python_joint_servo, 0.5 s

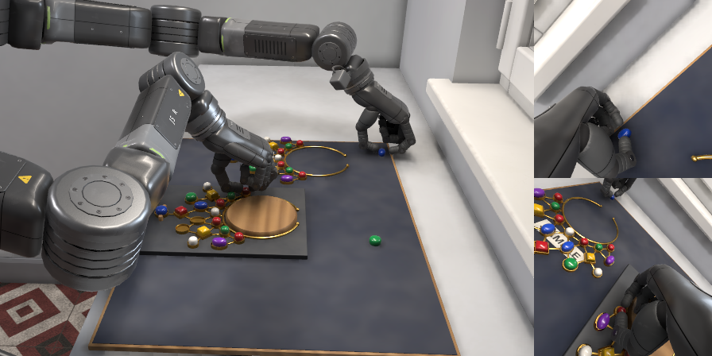R joints 81 5 -81 98 36 -91 76, 495 98 19, 0 0 -100, 98 17 0, 1, tips 18 34 106, 18 57 108, 7 44 66, -10 42 59, -22 41 53. L joints 84 31 -70 50 66 -54 10, 738 279 8, 0 0 -100, -99 14 0, 7, tips 17 -31 106, 18 -64 108, 6 -43 74, -9 -40 66, -22 -40 59. Torso joints 184. Base. Camera 556 -702 491, -3 88 -48, 100 4 1
right.servo_j([1.408, 0.095, -1.413, 1.702, 0.625, -1.588, 1.321])
right.gripper.move(0.001)
right.move_thumb(0.018, 0.034, 0.106)
right.move_index(0.018, 0.057, 0.108)
right.move_middle(0.007, 0.044, 0.066)
right.move_ring(-0.010, 0.042, 0.059)
right.move_little(-0.022, 0.041, 0.053)
left.servo_j([1.474, 0.540, -1.224, 0.872, 1.153, -0.948, 0.182])
left.gripper.move(0.007)
left.move_thumb(0.017, -0.031, 0.106)
left.move_index(0.018, -0.064, 0.108)
left.move_middle(0.006, -0.043, 0.074)
left.move_ring(-0.009, -0.040, 0.066)
left.move_little(-0.022, -0.040, 0.059)
torso.move(0.184)
base.move(0.000, 0.000, 0.000)

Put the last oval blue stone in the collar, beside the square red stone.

right.servo_j([1.406, 0.093, -1.413, 1.698, 0.623, -1.586, 1.319])
right.gripper.move(0.005)
right.move_thumb(0.018, 0.032, 0.107)
right.move_index(0.018, 0.060, 0.108)
left.servo_j([1.468, 0.542, -1.223, 0.874, 1.152, -0.944, 0.182])
left.gripper.move(0.000)
left.move_thumb(0.017, -0.034, 0.106)
left.move_index(0.018, -0.058, 0.108)
left.move_middle(0.006, -0.044, 0.074)
left.move_ring(-0.009, -0.040, 0.065)
left.move_little(-0.021, -0.040, 0.059)
